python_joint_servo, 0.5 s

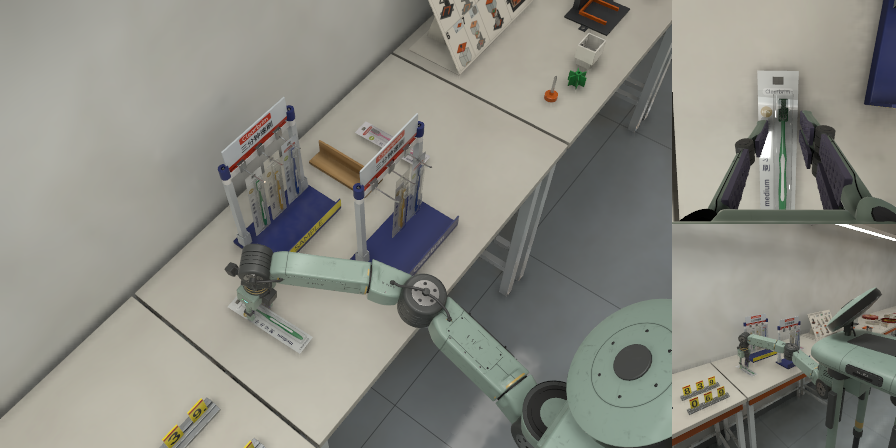R joints 15 100 -87 48 -90 90 29, 933 118 32, 17 1 -99, 8 -100 0, 40. Torso joints 582. Base. Camera 179 574 1611, 40 -40 -83, -77 -64 -6
arm.servo_j([0.255, 1.745, -1.515, 0.840, -1.564, 1.579, 0.510])
arm.gripper.move(0.040)
torso.move(0.582)
base.move(0.000, 0.000, 0.000)

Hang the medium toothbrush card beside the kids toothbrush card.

arm.servo_j([0.255, 1.745, -1.516, 0.839, -1.564, 1.577, 0.509])
arm.gripper.move(0.022)
